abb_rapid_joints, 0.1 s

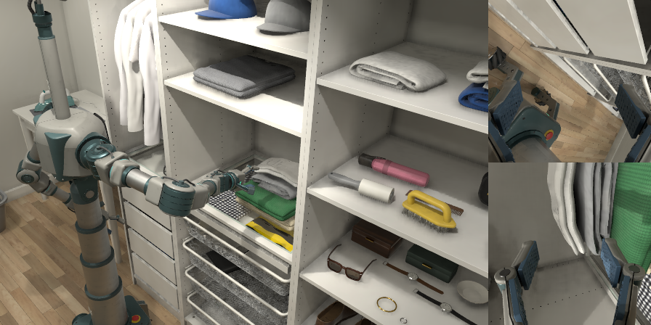R joints 100 81 -124 118 -14 -28 14, 555 -375 1186, 94 15 -30, -30 -4 -95, 68. L joints -30 27 -16 77 123 -8 146, 210 297 680, 63 -27 -73, 56 -50 66, 96. Torso joints 552. Base. Camera -422 -1554 2133, 54 68 -50, 79 -62 0
T_ROB_R: MoveAbsJ [100.0,80.5,-123.9,117.9,-13.6,-28.3,13.9], vmax, fine, tool0;
T_ROB_R: g_MoveTo 67.9;
T_ROB_L: MoveAbsJ [-30.5,27.1,-15.6,76.6,122.9,-8.2,145.9], vmax, fine, tool0;
T_ROB_L: g_MoveTo 96.0;
Set_torso [551.6];
Set_base [0.0,0.0,0.0];

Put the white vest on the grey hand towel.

T_ROB_R: MoveAbsJ [102.3,89.8,-123.8,125.6,-8.0,-27.0,4.1], vmax, fine, tool0;
T_ROB_L: MoveAbsJ [-30.4,27.2,-15.8,76.6,122.9,-8.0,146.0], vmax, fine, tool0;
Set_base [-0.1,-0.1,0.0];
